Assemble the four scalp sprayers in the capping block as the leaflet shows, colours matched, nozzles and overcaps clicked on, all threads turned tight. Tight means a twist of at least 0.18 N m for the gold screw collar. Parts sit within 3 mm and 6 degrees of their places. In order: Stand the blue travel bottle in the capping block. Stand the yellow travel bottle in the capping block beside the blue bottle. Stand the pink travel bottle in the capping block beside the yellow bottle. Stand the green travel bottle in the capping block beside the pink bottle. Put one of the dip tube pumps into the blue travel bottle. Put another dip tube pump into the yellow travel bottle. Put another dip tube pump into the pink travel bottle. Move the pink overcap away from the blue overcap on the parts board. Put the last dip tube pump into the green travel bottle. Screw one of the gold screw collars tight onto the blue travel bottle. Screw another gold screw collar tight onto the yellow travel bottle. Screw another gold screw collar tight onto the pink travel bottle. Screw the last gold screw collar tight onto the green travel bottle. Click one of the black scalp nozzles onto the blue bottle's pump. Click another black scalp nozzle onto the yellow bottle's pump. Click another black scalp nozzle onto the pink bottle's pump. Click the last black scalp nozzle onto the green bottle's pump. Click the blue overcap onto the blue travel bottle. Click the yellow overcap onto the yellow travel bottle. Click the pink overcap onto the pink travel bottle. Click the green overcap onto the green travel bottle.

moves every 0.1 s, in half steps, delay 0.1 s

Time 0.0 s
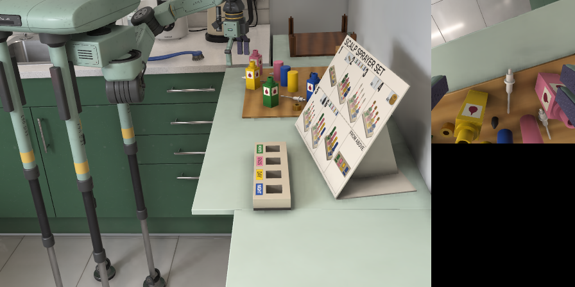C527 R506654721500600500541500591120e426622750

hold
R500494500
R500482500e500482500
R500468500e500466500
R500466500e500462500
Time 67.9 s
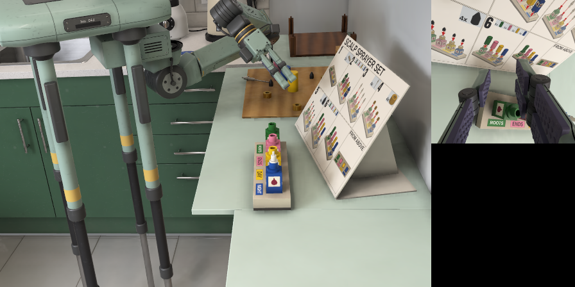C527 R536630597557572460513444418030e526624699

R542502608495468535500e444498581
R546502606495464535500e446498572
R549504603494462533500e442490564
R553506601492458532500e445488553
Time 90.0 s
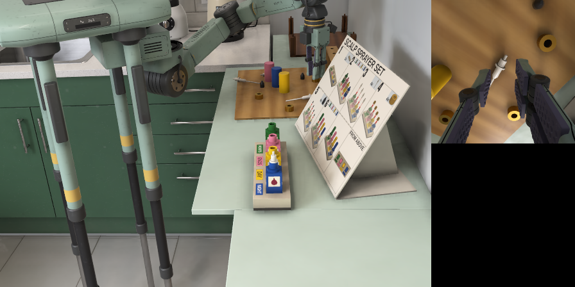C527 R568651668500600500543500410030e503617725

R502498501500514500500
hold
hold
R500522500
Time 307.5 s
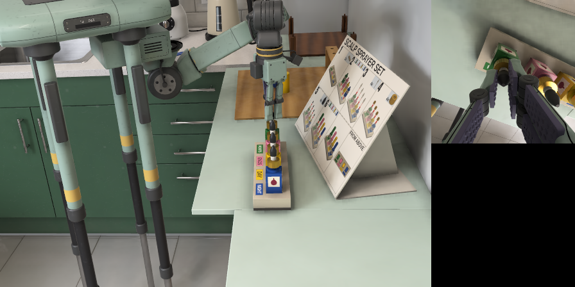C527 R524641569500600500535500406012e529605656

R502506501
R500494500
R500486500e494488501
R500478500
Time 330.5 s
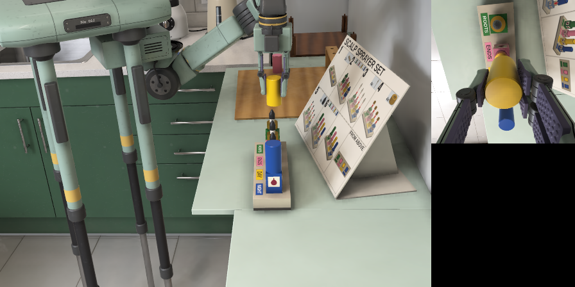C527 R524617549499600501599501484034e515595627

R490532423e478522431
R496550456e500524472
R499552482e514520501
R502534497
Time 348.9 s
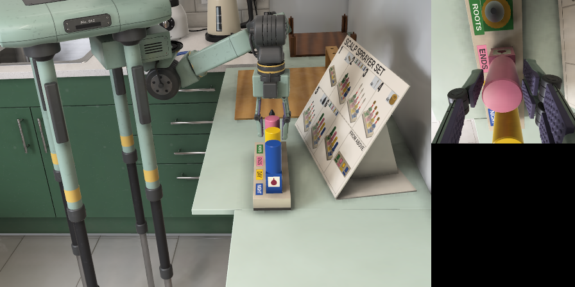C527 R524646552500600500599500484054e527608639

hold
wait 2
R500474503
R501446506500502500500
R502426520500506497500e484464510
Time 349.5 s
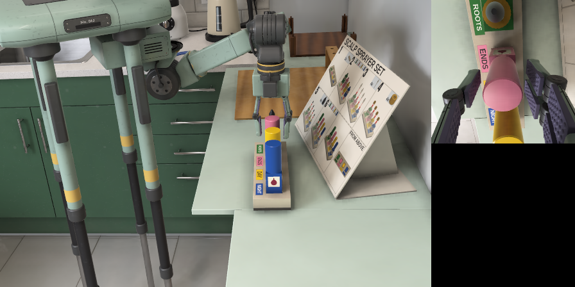C527 R524642552500600500599500483054e526606639

R507426539499512494500e486460530
R515450568500520490500e499474563
R518480590500526487500e509492589
R519502605500528484500e512506607
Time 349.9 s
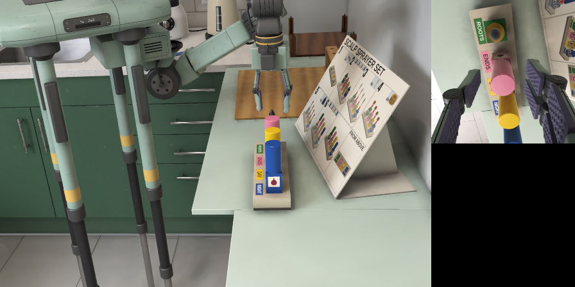C527 R526630562505600499596495473054e526600650

R518514606500530484500e511516608
R519518605502530484500e507522607
R521520606504530485500e502526607
R521520609507530485500e497532607
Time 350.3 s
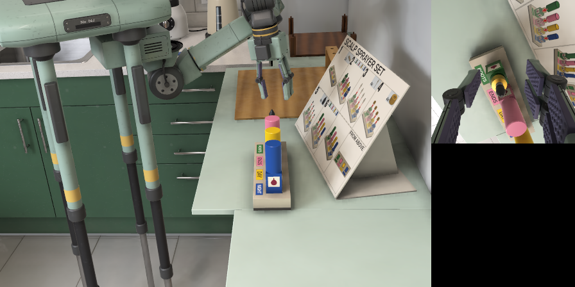C527 R529632581515599496588485456054e527603668

R521520609507530485500e491538605
R524520605505530484500e473526611
R526520605505530484500e459520616
R526518605508530483500e445512615
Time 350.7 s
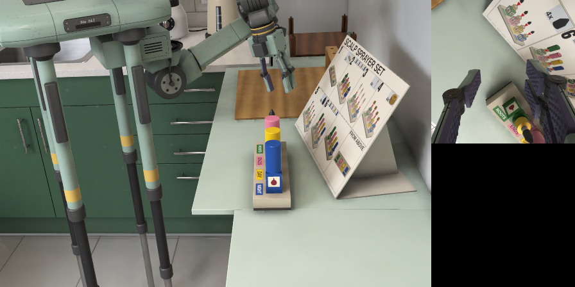C527 R534636606528596494572475435054e522611697

R529518602510530485500e440516608
R532520602511528483500e428516607
R533520603511528483500e425526601
R535518601511528483500e431546591
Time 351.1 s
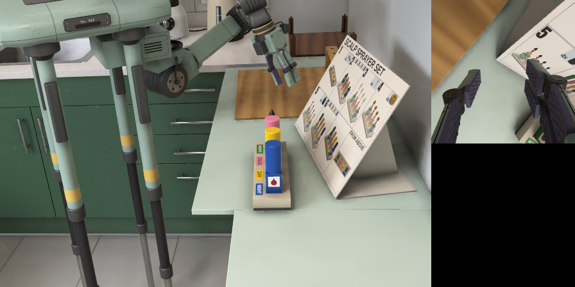C527 R540640628538592493553472420054e508615719

R540518601511528483500e423546584
R541520599512526482500e416542577
R543518598512526482500e419550566
R544516596514526483500e430562557
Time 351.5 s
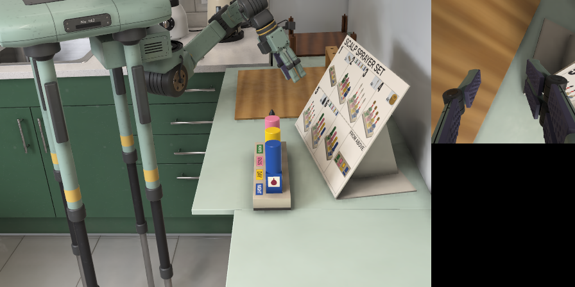C527 R549644649548587492533473409054e492625736

R548518597515526481500
R548518594515526481500
R551518597515526481500
R552518595515524481500
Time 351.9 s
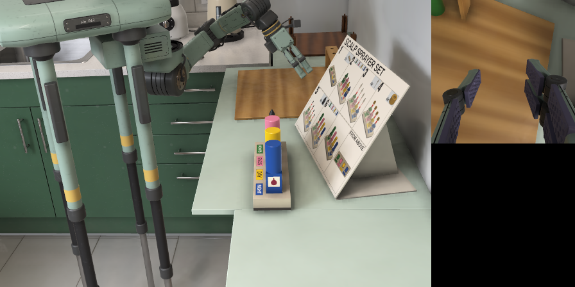C527 R559648669557581490511480403054e479641744

R552518595518522481500
R551518597519522479500e449554513
R549518593518522481500e451546510
R542514579515518484500
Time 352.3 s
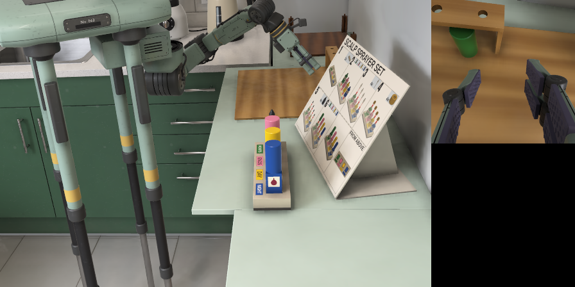C527 R569652689566574489493491401054e469653747

R534512563514514486500
R521508537509510492500
hold
hold
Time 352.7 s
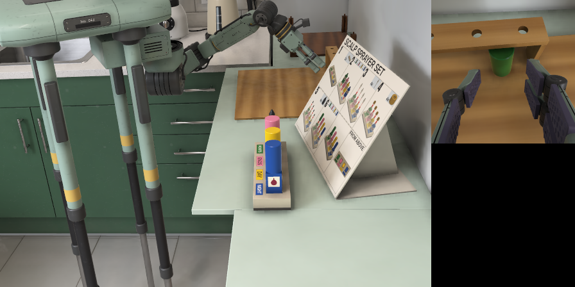C527 R575654700570570488483500402054e465657747

hold
hold
R512512497
R528526494
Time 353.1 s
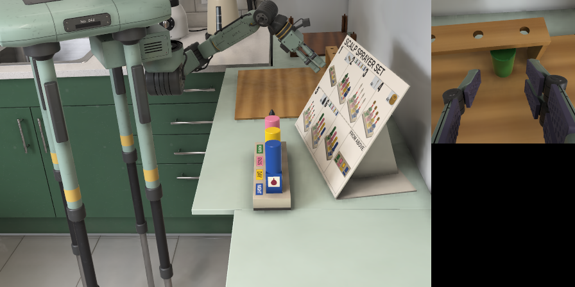C527 R576654700570570488483500401054e466657747

R539538493
R541540494
R535534495
R529528495
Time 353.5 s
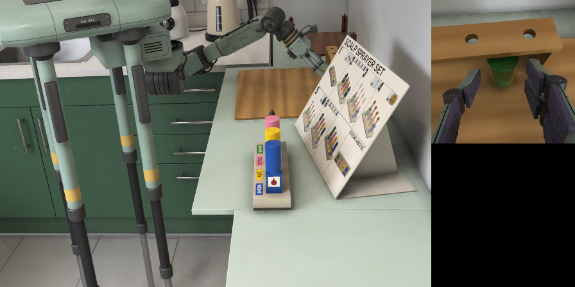C527 R583662699570570488483500401054e471661745

R521522496
R515516497
R508508499
R503502500
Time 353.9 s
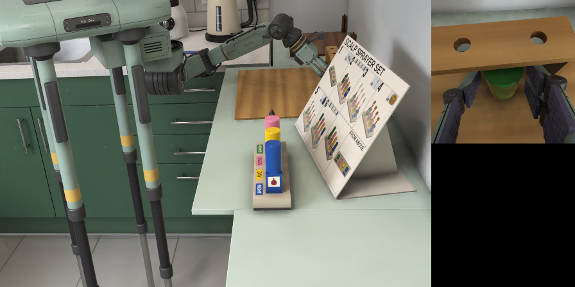C527 R588666698570570488483500401054e473663744

hold
R500500500498500499460
R500500500498500499460
R500500500500500500460
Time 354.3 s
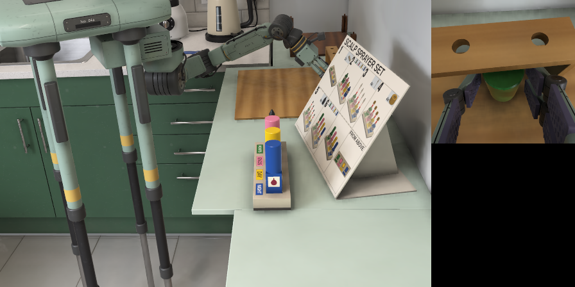C527 R588666698570570487483499401051e473663744

R500500500500500500460
R500500500500500500460
hold
hold
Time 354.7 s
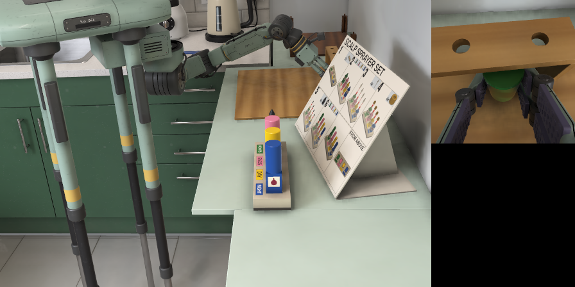C527 R588666698571570487483500401035e473663744

hold
hold
hold
R483496502
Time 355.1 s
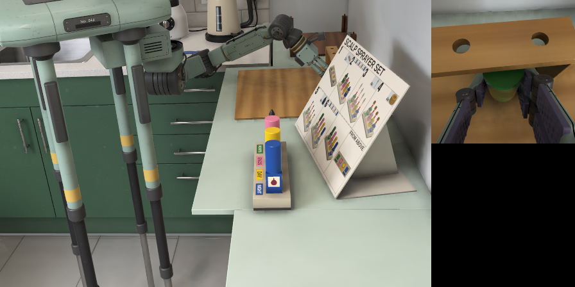C527 R588666698570570487483500401035e473663744

R466494504
R453492508
R450490509
R462464506e474478510
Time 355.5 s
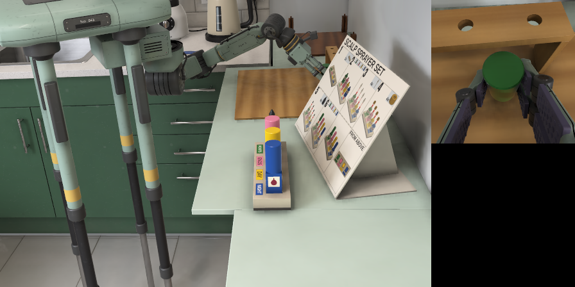C527 R579664699571570488483500401035e466664746

R478436495502502501500e501450508
R480430464502508504500e518446506
R472442429502514504500e528450500
R465462409502516504500
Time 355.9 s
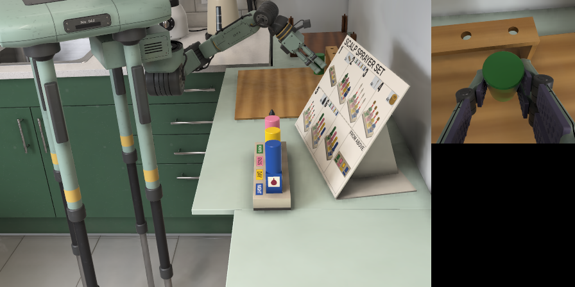C527 R574652692569571485478500402035e468654747

R461472398502520504500
R458478395502522507500
R458478395501522506500
R460478396501522506500
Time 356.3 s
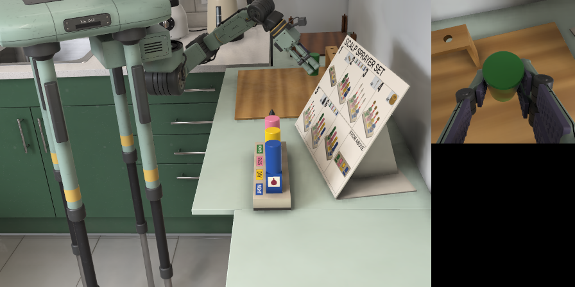C527 R565646671564574477465501406035e476647745

R460476396500522503500e548462482
R459476394500522503500e549458480
R460478396500522503500e551456474
R460478396499522502500e555462469
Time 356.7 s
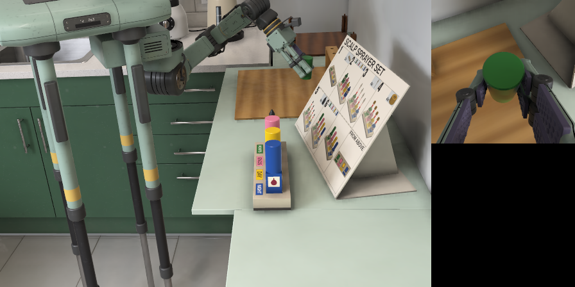C527 R558642652559575469452501412034e484641742

R460476396499522502500e559464465
R458476395499522502500e559462460
R460478396497522500500e558464456
R458476395497522500500e557462453
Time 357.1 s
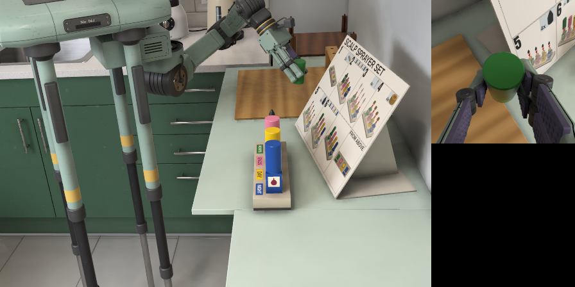C527 R549637631552576461440500420034e496632735

R458476395497522500500e556458445
R458476395496522499500e554462441
R460478396496522499500e552466437
R458476395497522498500e552464431
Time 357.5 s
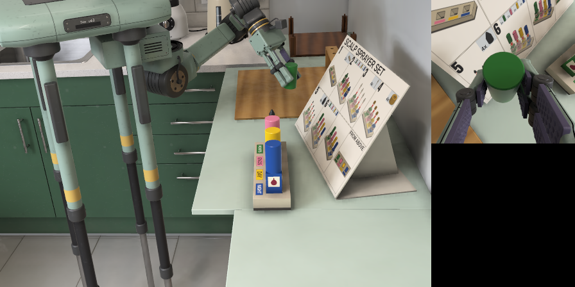C527 R540632609546575452428499431034e508623723

R458476395497522498500e547462428
R460476399495522496500e542468428
R460478396494522495500e540470424
R460480399494520495500e535474423
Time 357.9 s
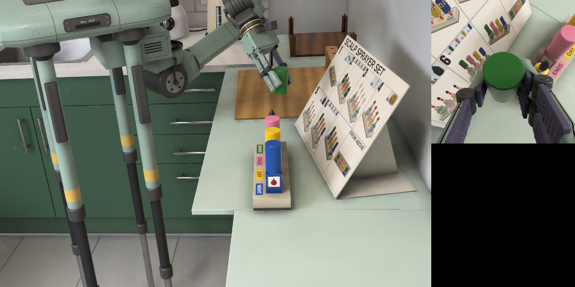C527 R531627584538572442417500444034e520613704

R461486405494520495500e528476426
R473510435495514496500
R488532467
R497528490497502500500
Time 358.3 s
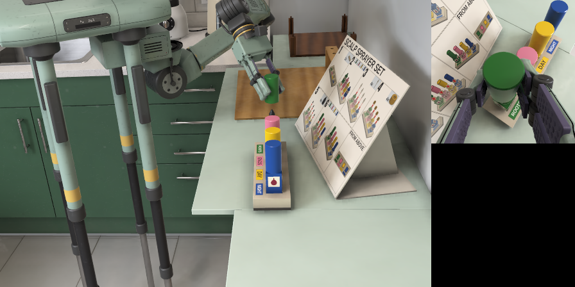C527 R525628570534570437412500453034e524611693

hold
hold
hold
R502516501
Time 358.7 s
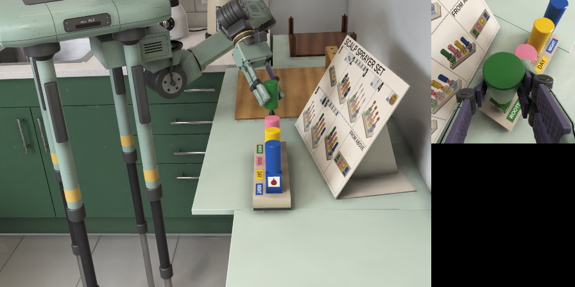C527 R524630570534570436412500453034e525612693

R503532502
R502544501
R500546503e503516510
R499550502e501514508
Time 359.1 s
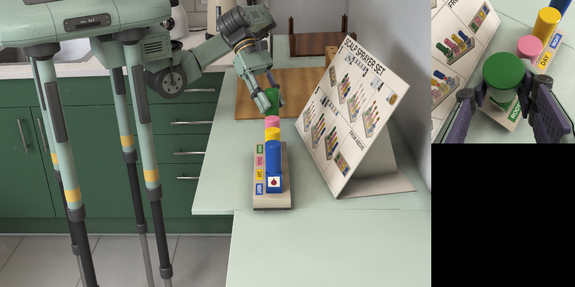C527 R525638570534570437412500453034e525615694

R500548500
R500540500
R500532500
R499526502
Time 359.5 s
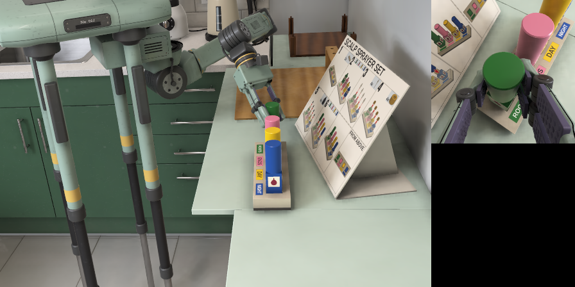C527 R525645570534569436412500453034e526618695

R500528500
R500528500
R500526500
R500516500
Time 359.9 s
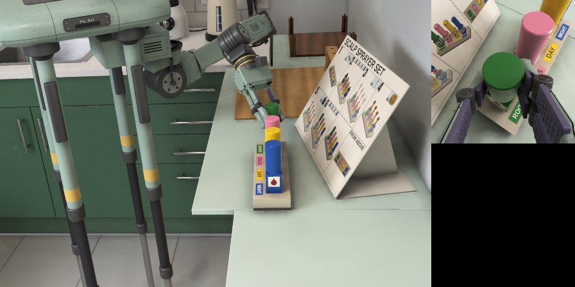C527 R525646570534567434412499453034e526620697

R500504500
R501494498
R500488500
R498486499
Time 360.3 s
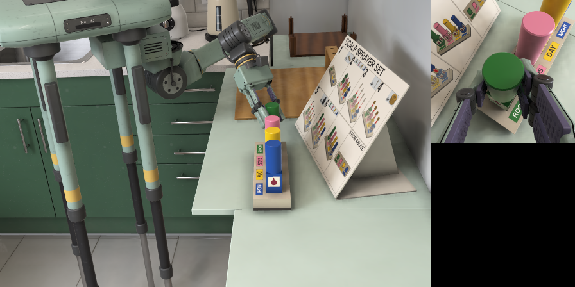C527 R525644570534570437412500453034e526618695

hold
R500498500
hold
hold
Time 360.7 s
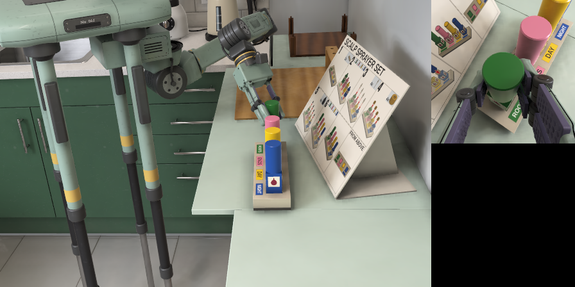C527 R525644570534570437412500453034e526618695

R500494500
R500488500
R500490500
hold
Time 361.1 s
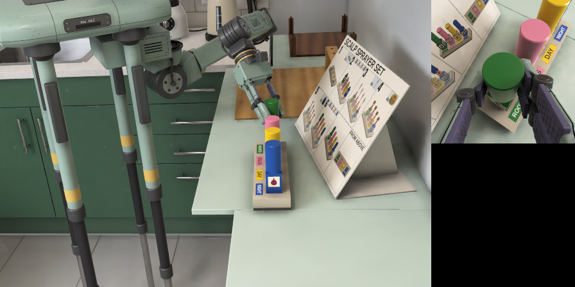C527 R525642570534570436412500453034e526617695

hold
R500484500
R500468500e494482498
R500460500e492478497
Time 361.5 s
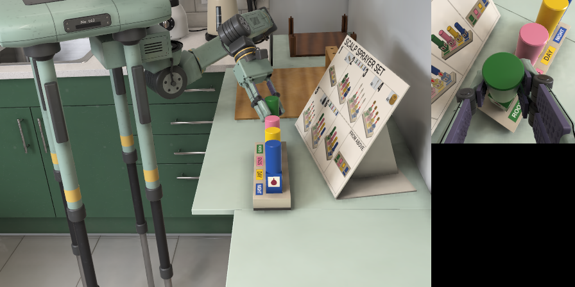C527 R525639570534570437412500453034e525616695

R500460500e495482496
R500462500e497486495
R500466500e497486495
R500478500
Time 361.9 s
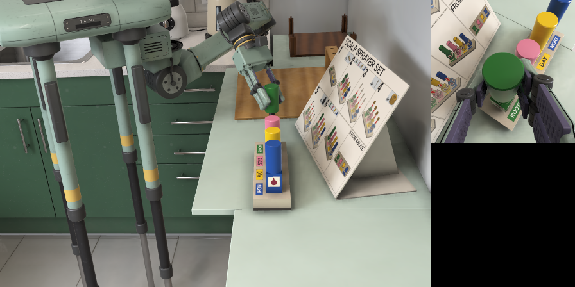C527 R525631570534570437412500453034e524612694

hold
hold
hold
R501514498
R502528497
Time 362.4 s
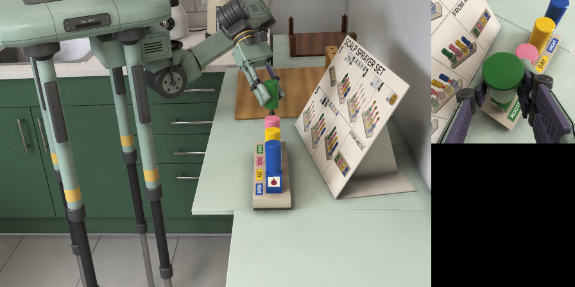C527 R525630570534570437412500453034e525612694

R500538497
R500542500
R500544500
R500542500e502514507
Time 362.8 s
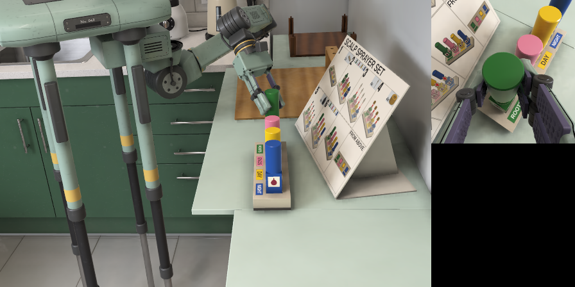C527 R525637570534570437412500453034e526615694

R500540500e501510506
R500536500
R500530500
R499522502
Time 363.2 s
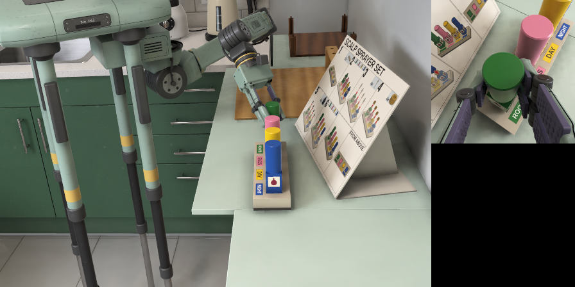C527 R525646569534569436412500453034e526618695

R500526500
R501522498
hold
hold
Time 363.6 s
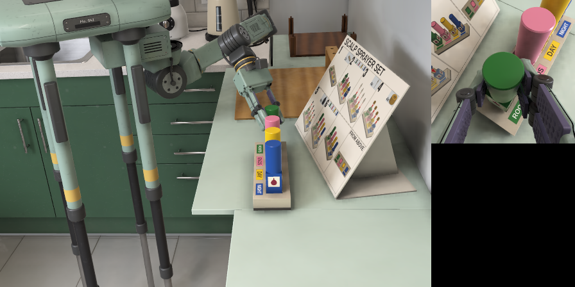C527 R525647570534569436412500453034e526619695

R503508500
R502496501
R502484501
R500476500
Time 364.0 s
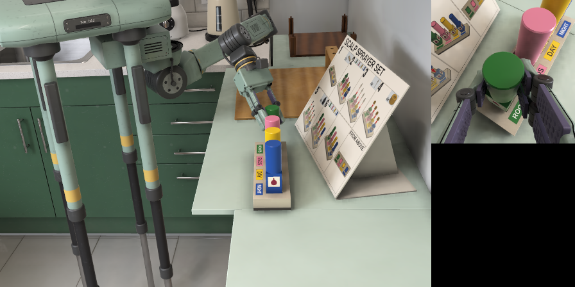C527 R525646570534569436412499453034e526619695

hold
R500494500
hold
hold
hold
